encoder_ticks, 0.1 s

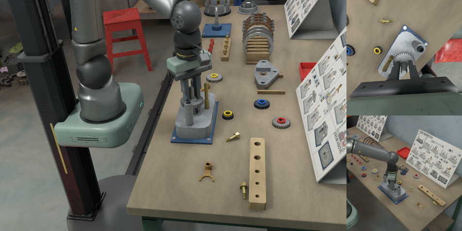R joints 37 3 11 117 -1 60 25, 389 -167 99, 0 0 -100, -77 -64 0, 23. Torso joints 342. Camera 550 -1071 638, -20 81 -55, 98 18 -9
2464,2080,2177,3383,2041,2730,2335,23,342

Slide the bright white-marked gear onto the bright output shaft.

2462,2094,2176,3403,2038,2695,2338,0,342
